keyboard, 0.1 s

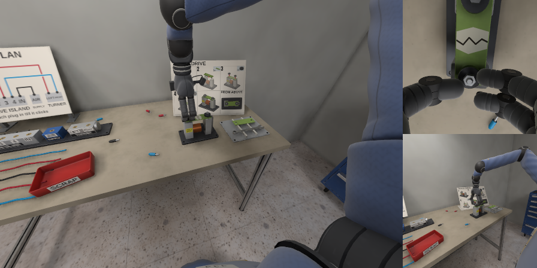R -66 315 490, -1 100 0, 30 0 -95, 12, tips 0 -18 159, 15 17 161, -15 16 160. Base. Head -14 40. Camera 433, 0 65 76, 100 0 0

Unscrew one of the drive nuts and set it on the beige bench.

> w1 e10 x1
